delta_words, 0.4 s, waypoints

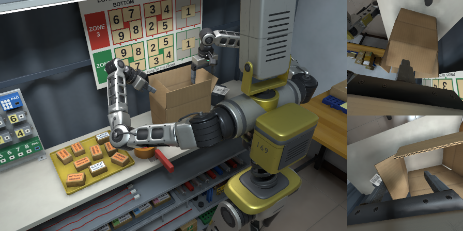R 120 639 1184, -5 99 9, -88 0 -48, 98. L -111 625 1059, 62 71 33, -48 0 88, 0. Base. Camera 890, -2 59 81, 100 3 0

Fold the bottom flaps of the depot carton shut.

R left 40 up 20 near 20 cw 1 L right 15 away 10 B500500500
